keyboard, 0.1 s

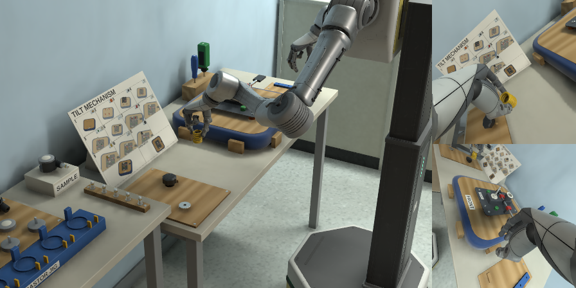R 348 936 2390, 0 100 0, -98 -1 -19, 26, tips 15 29 134, 26 72 136, 7 72 135, -11 43 71. L -69 977 1894, -1 100 -1, 88 0 -47, 15, tips 15 -29 134, 17 -73 135, 7 -49 68, -11 -47 60. Base. Camera 1116, 0 48 88, 100 0 0

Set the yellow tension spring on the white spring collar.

L> d12 r7 w21 e2 x15
